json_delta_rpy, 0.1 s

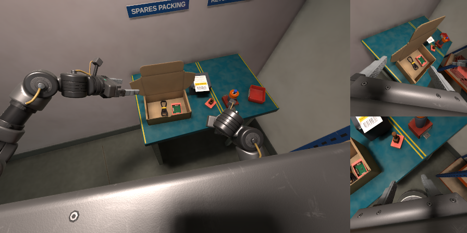R 392 -254 113, 42 -16 -89, -37 -93 0, 66. L 581 117 229, 41 -66 -63, -76 -63 17, 110. Base. Camera 112 -13 742, 49 -8 -87, -17 -99 0

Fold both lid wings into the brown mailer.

{"base": {"forward": 0.3, "left": 0.0, "turn_left": 0.1}}
